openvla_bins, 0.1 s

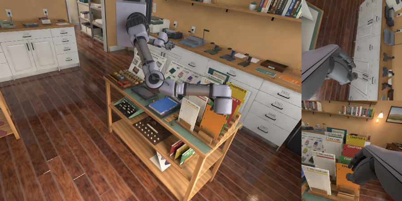R 354 41 984, -20 37 91, 82 -44 36, 14, tips 15 33 124, 22 62 125, 5 61 126, -11 40 66, -27 38 59. L 237 -556 1756, 91 3 42, 41 -27 -87, 13, tips 15 -33 125, 22 -61 125, 5 -61 126, -11 -40 66, -27 -38 59. Base. Camera 867, 8 -82 -56

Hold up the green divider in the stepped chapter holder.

143 123 139 130 132 128 36 128 128 128 128 128 128 128 128 128 128 128 128 128 128 128 128 128 128 128 128 128 35 128 128 128 128 128 128 128 128 128 128 128 128 128 128 128 128 128 128
